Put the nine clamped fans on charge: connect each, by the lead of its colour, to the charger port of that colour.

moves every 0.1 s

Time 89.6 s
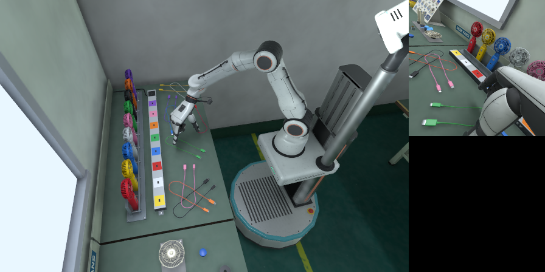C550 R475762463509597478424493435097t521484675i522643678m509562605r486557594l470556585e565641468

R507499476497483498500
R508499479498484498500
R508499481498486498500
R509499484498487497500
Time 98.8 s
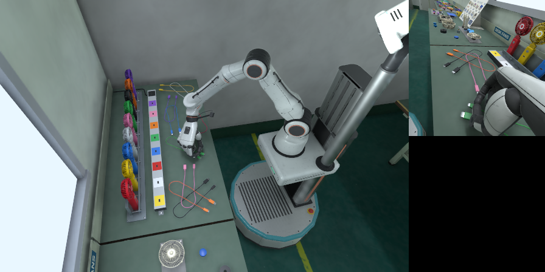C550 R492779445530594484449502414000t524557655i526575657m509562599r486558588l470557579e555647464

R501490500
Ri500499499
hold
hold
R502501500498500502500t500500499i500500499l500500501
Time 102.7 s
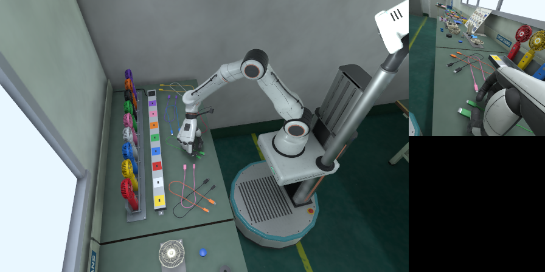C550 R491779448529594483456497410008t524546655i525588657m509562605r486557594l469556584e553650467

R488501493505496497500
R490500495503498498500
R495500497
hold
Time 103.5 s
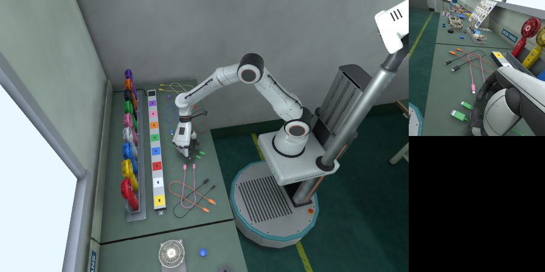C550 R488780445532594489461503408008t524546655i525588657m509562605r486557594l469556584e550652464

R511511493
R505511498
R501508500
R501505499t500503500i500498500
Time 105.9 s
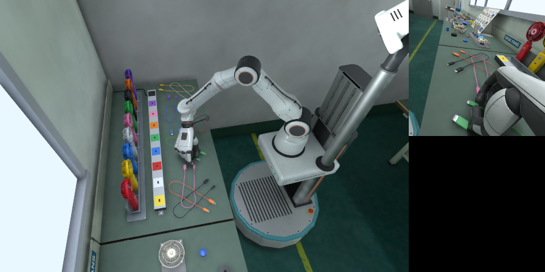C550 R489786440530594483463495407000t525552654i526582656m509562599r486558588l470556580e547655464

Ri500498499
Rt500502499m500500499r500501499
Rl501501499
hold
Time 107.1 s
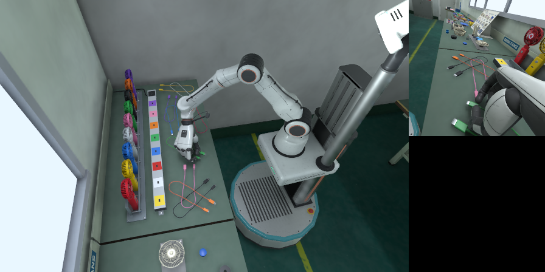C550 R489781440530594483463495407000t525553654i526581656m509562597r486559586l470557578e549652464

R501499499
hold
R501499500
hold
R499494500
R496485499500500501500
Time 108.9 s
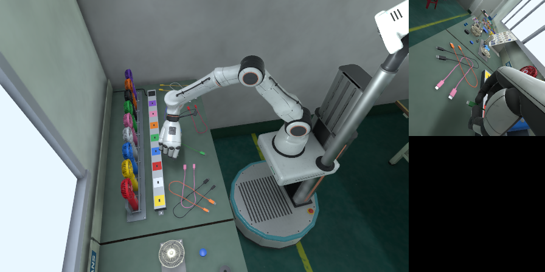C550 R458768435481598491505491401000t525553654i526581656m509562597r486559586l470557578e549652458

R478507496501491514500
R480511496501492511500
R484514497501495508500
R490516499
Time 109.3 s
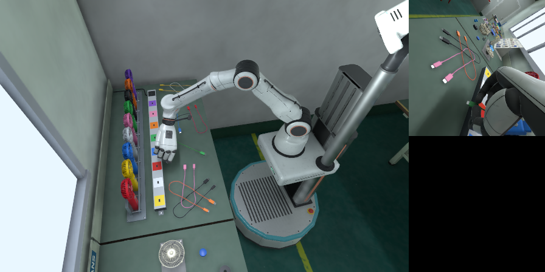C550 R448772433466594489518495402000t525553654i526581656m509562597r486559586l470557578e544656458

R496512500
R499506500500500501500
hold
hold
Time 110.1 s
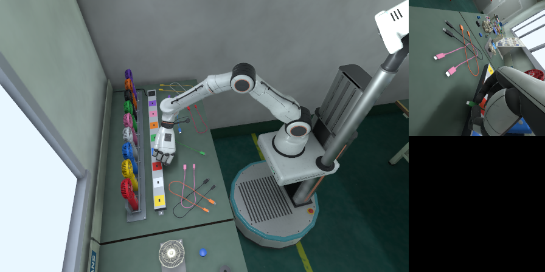C550 R445778433465593489519495402000t525553654i526581656m509562597r486559586l470557578e541660458

R499506501
R500504500
R500504500
R500504499
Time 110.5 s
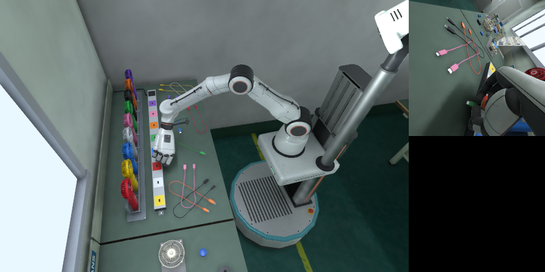C550 R444780434465593489518495402000t525553654i526581656m509562597r486559586l470557578e540662458

R501503500
R501501500
hold
hold
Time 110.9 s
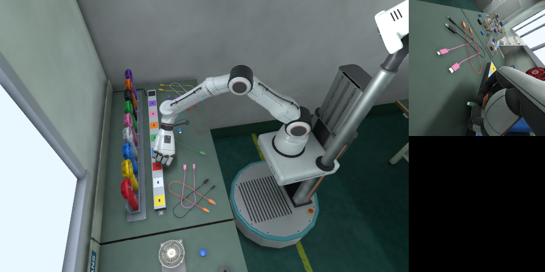C550 R444781433465593489519495402000t525553654i526581656m509562597r486559586l470557578e540663458

hold
hold
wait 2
R501500500t500501500
R501502500i500499500
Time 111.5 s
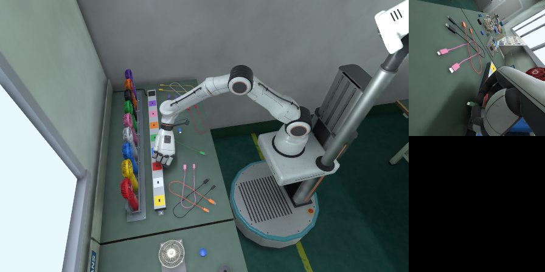C550 R444781433465593489519495402000t525552654i526581656m509562597r486559586l470557578e540663458

R501504500t500499500i500501500
R501505500
R501504500t500498500i500502500
R500502500
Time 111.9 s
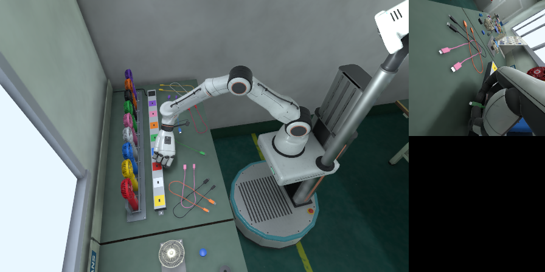C550 R444783433465593489518495402000t525551654i526583656m509562597r486559586l470557578e539663459

hold
Rt500502500i500498500m499500507r500498507l500498506
Rt500505499i500496499m500500504r500499504l500499503
Rt501508497i501493497m500501498r500500498l500500499
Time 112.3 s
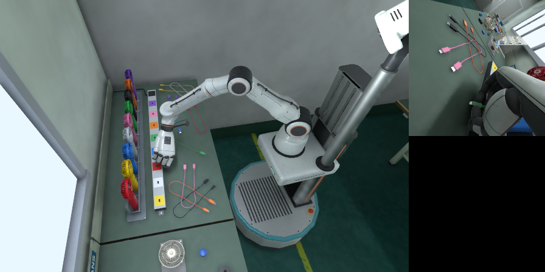C550 R444783433465593489518495402000t524552654i526582656m509562602r486558591l469556582e539664459

Rm500500495r500500496l501501496
Rt501507497i501493497m500500496r500500496l501501497
Rm500500496r500501496l501501497
Rm500500496l501501497
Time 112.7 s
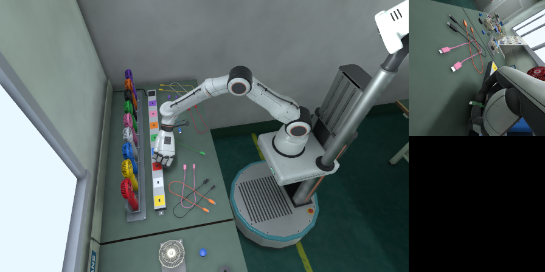C550 R444783433465593489518495402000t525553654i526582656m509562595r486558585l470557577e539664459

Rt501507497i502493497m500500496r499501496l500501497
Rt501508497i502492496m500501496r499501496l500501497
R502499500l500501497
Ri501491496m500501497r500502498l500501498
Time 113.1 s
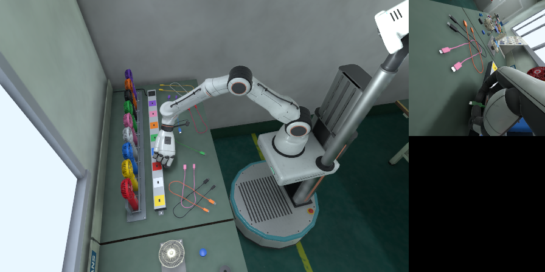C550 R445783433465593489518495402000t525553654i527582656m509563590r486559580l469559573e539664459

R503497500t501509496m500501498r500502498
R504494501
R506488501t501510496
R507482501i501490495
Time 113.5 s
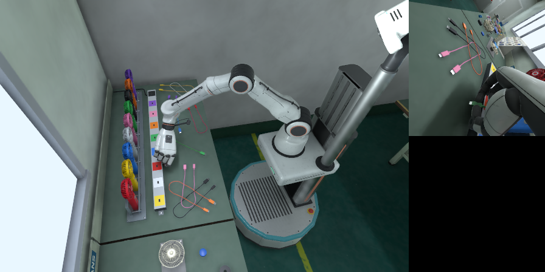C550 R446780434465593489518495402000t524553654i526581656m509564589r486561579l469559572e541661459

R506476503500501500500i502490495
R503470506499503502500
R501470508496506504500t502511495i502489494
R499476510492510504500
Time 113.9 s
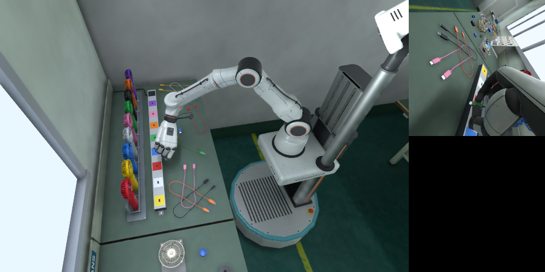C550 R447768437460591488512492401000t524553654i526581656m509564589r486561579l469559572e547654459

R497483511489513503500t502513494i502487493
R497488510488515503500
R497491509488515503500
R498492509488515503500
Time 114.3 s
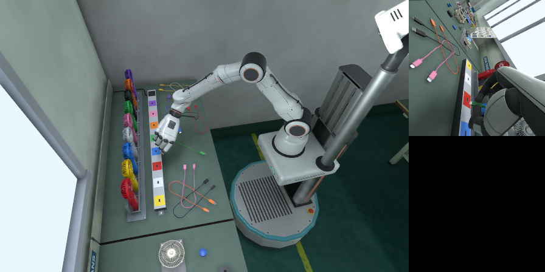C550 R445763441453587482490474404000t524554654i526581656m509564589r486561579l469559572e551650463

R497493509489515503500
R497493509489515503500
R497494509490516503500
R497494509490516503500
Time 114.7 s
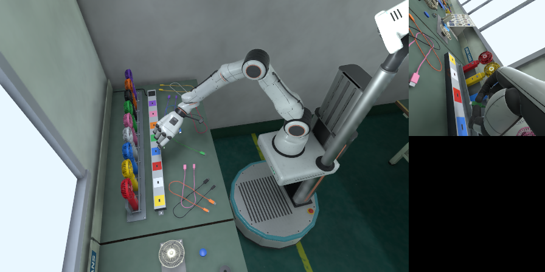C550 R443760445446582480469459414000t524554654i526581656m509564589r486561579l469559572e554648465

R497494509491516503500
R497495510491516503500
R497495510492517503500
R496495510493517502500
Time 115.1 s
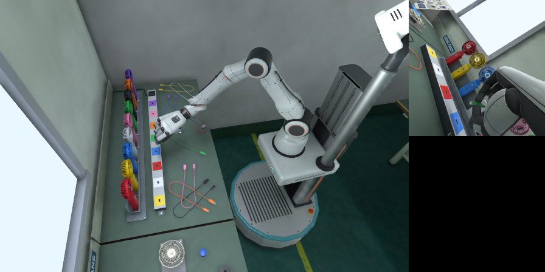C550 R440758450438577484451447431000t524554654i526581656m509564589r486561579l469559572e557646465

R495495510493517502500
R495495511493517502500
R495496511494518502500
R494496511495518502500
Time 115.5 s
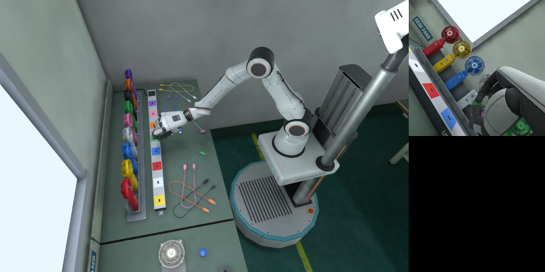C550 R437756455434575493436439453000t524554654i526581656m509564589r486561579l469559572e558644463

R494496511495518502500
R493496512495519502500
R493497512496519501500
R493497512496518501500
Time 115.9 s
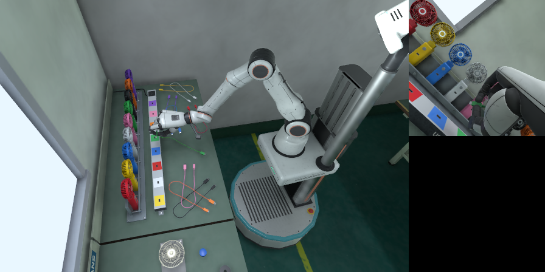C550 R434755462433574506427436477000t524554654i526581656m509564589r486561579l469559572e558643458

R493497512496518501500
R492498512496519501500
R492498512495519501500
R492499512495518500500
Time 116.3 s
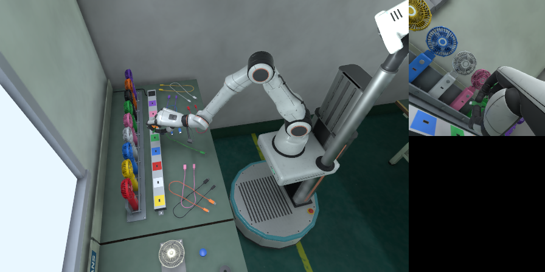C550 R430755468436575518424435504000t524554654i526581656m509564589r486561579l469559572e557644454

R492498512495518500500
R492498512494518500500
R492498512493518500500
R492499512493518500500
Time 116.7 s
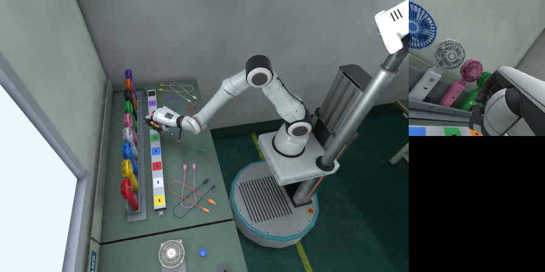C550 R427755474443578526429437531000t524554654i526581656m509564589r486561579l469559572e555645450

R492500511492517500500
R492500511492516501500
R491499511491516501500
R492500510490516501500
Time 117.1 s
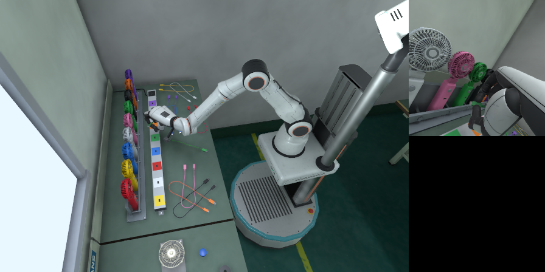C550 R424756480449582528439444556000t524554654i526581656m509564589r486561579l469559572e551648447

R492500510489515501500
R492501511489515501500
R492501511488514501500
R493501510487514502500
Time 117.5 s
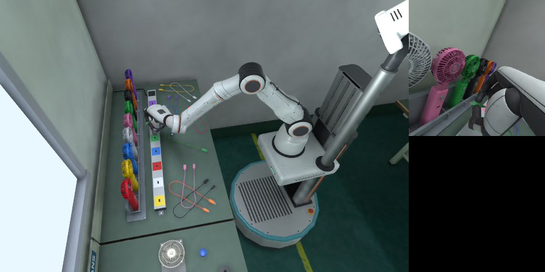C550 R420758484454586522455456578000t524554654i526581656m509564589r486561579l469559572e548651447

R493502510487514502500
R494502510487513502500
R494503510487512502500
R494503511486512502500
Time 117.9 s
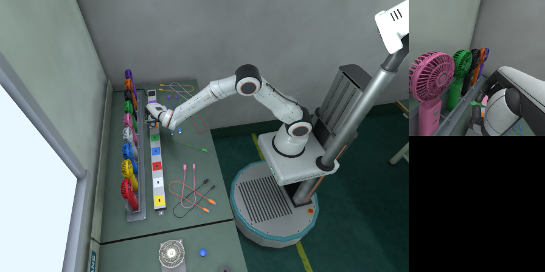C550 R418760487455588515471470591000t524554654i526581656m509564589r486561579l469559572e545655448

R493504511486511502500
R493506511486511503500
R491509513487510503500
R489513514488509503500
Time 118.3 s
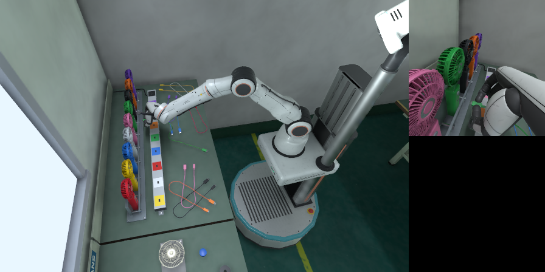C550 R413764492453588502489492599000t524554654i526581656m509564589r486561579l469559572e541659451

R489516512492506502500
R491517508497503500500
R494513504
R498506501
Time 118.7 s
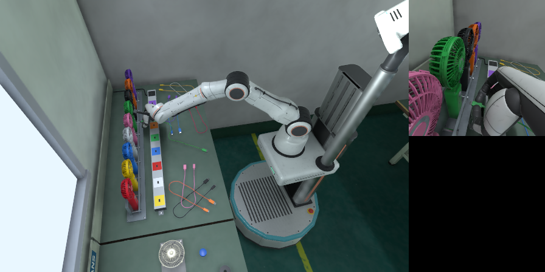C550 R409770495453588499494498600000t524554654i526581656m509564589r486561579l469559572e536667454

hold
hold
hold
hold
R497498499500500502500
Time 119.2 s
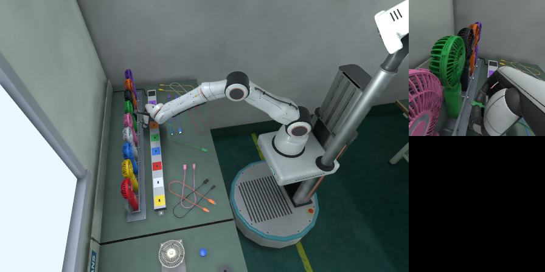C550 R409771495452588499494497600000t524554654i526581656m509564589r486561579l469559572e536667454

R494498499
R493499498500500502500
R493498498500500503500
R493499498
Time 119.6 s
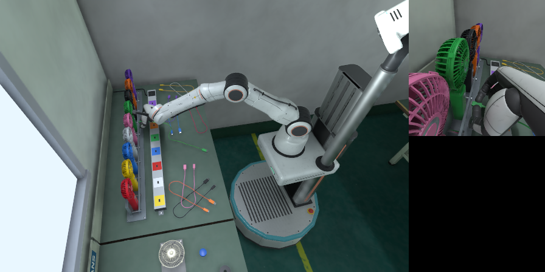C550 R405770495449586499494497600000t524554654i526581656m509564589r486561579l469559572e535669454

R495499499
R496498499
R497496499
R499500499
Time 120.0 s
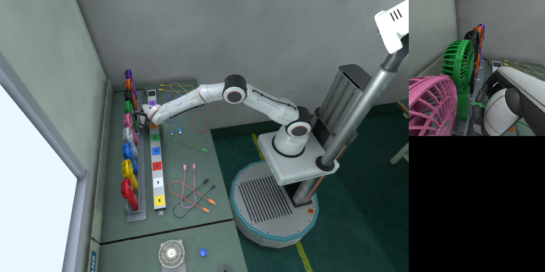C550 R403770494449586499494497600000t524554654i526581656m509564589r486561579l469559572e534671453

R499502500
R500500500
R500495499
R500497499
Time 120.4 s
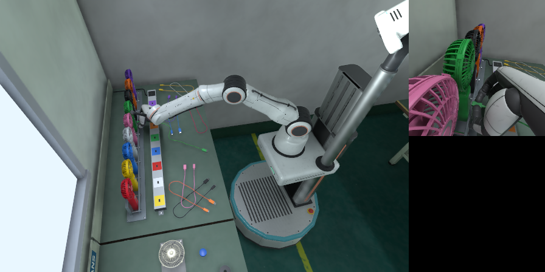C550 R402770494449586499494497600000t524554654i526581656m509564589r486561579l469559572e534671453

R500501500
R499501501
R499498501
R500497499
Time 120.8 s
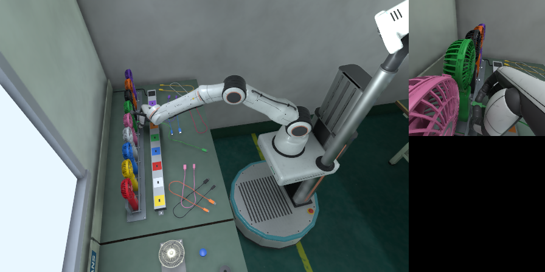C550 R402771494449586499494497600000t523554654i526581656m509564589r486561579l469559572e533672454

R500498496
hold
R499499498
R498499500
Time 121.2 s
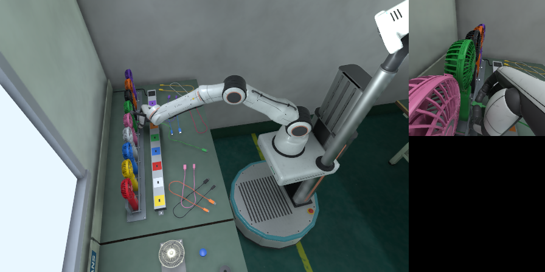C550 R402770494449586499494497600000t524554654i526581656m509564589r486561579l469559572e533672453

hold
R498498500500500500500
hold
hold
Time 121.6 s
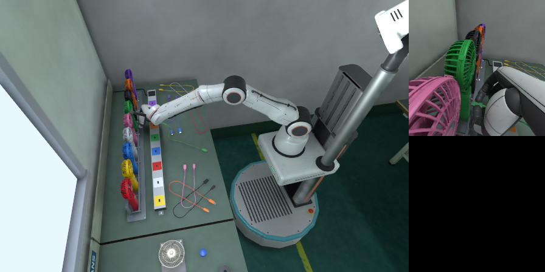C550 R402770494449586499494497600000t523554654i526581656m509564589r486561579l469559572e533672453

R499499500
R500499501499500500500
R500499502495500499500
R500499502493500499500
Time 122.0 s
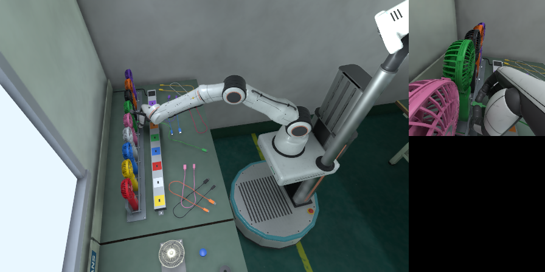C550 R402771494449586497495500600000t523554654i526581656m509564589r486561579l469559572e533672454

R500498499501500500500
R500498497510500501500t504513494
R499499498503500500500
R498499500493500499500
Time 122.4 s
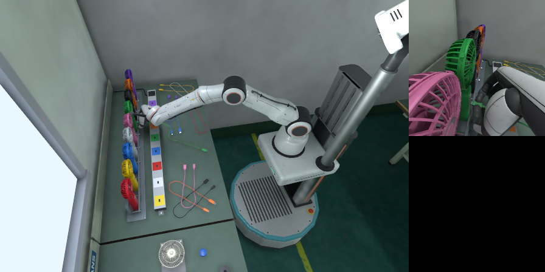C550 R402771494449586500495497600000t524554653i526581655m509564589r486561579l469559572e533672453

R498498501495500500500
R497498499502499501500
R497498498504500501500
R496498497503500500500
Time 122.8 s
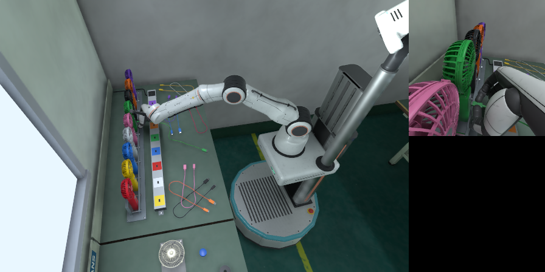C550 R402770495449586498495499600000t524554653i526581655m509564589r486561579l469559572e533672454

hold
hold
hold
hold
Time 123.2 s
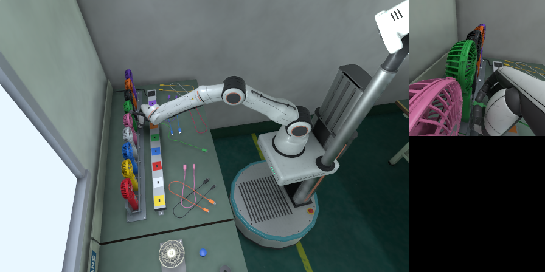C550 R402770494449586499495498600000t523554653i526581656m509564589r486561579l469559572e533673454

hold
hold
hold
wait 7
R502499499
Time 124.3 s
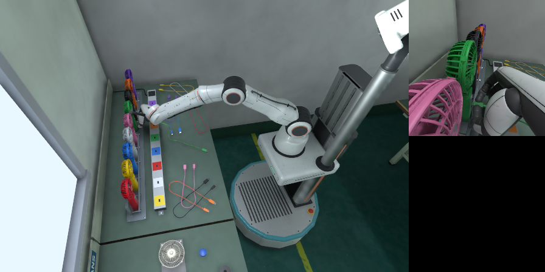C550 R402770494449586499495498600000t524554653i526581655m509564589r486561579l469559572e533673453

R506500499
R507499500
R508498502
R508498502
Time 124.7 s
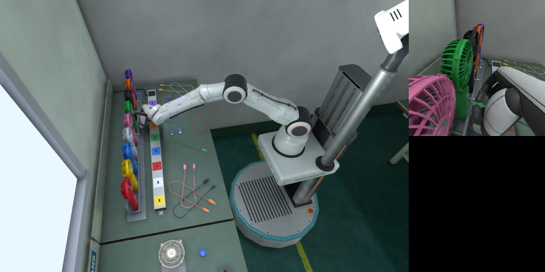C550 R404770495449586499494498600000t525554654i526581656m509564589r486561579l469559572e534670454

R508499501
hold
hold
hold
hold
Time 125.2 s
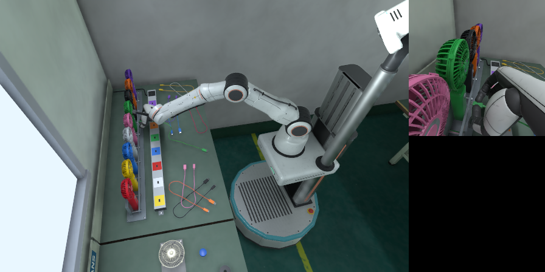C550 R406770495449586499494498600000t525554654i526581656m509564589r486561579l469559572e535669454

hold
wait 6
R499500501500500501500
R497501501499500502500
R496500500
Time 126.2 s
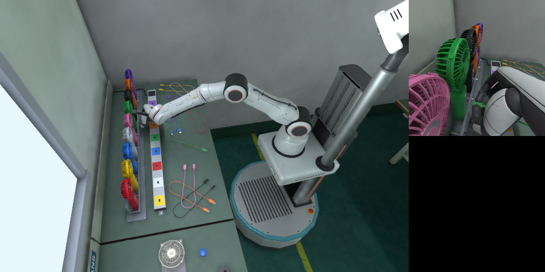C550 R405771495448586499494498600000t525554654i526581656m509564589r486561579l469559572e535670454

R495498499
R496497499
R497498499
R498500500
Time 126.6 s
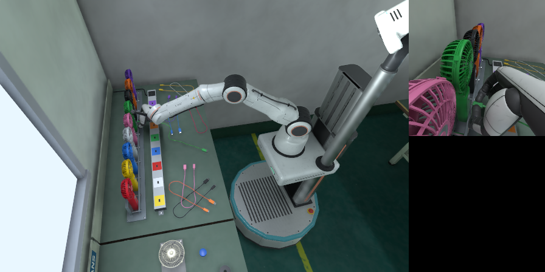C550 R402771495448585498494498600000t525554654i526581656m509564589r486561579l469559572e534671454

R499502500
R500499499
R500495499
R500497500
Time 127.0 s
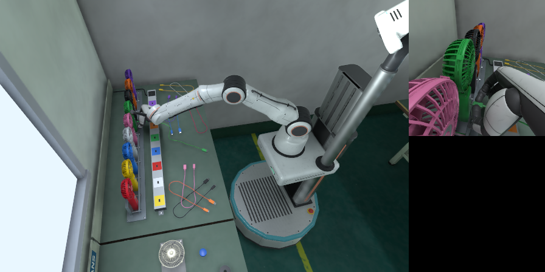C550 R402771495448585499494498600000t525554654i526581655m509564589r486561579l469559572e533672454

R500501501
R500501501
R500498500
R500498498
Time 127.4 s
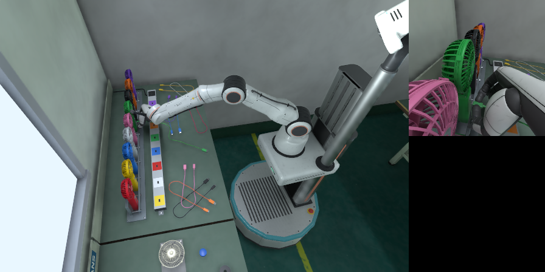C550 R402771495448585498494498600000t525554654i526581655m509564589r486561579l469559572e533672454

R500499496
hold
R499498499
R498498500
